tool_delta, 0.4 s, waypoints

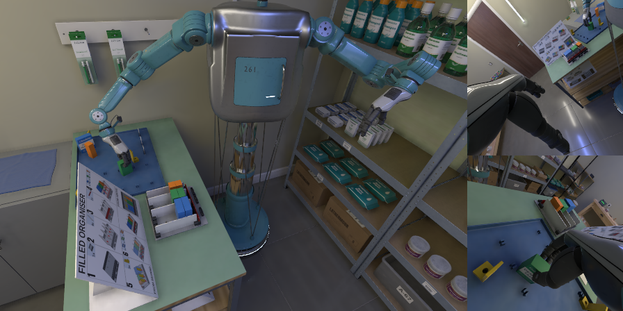R -451 781 875, -5 100 5, 75 7 -66, 24, tips 15 27 125, 22 66 125, 4 66 126. L 495 435 723, 0 100 0, 84 0 55, 96, tips 15 12 123, 21 -106 124, 4 -106 125. Base. Camera 857, 4 63 77, 100 -6 0

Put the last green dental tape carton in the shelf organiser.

R500500500499500500482t501514497i499494499m500496498 L500500500500499500500t500500500i500500500m500500500 B500500500
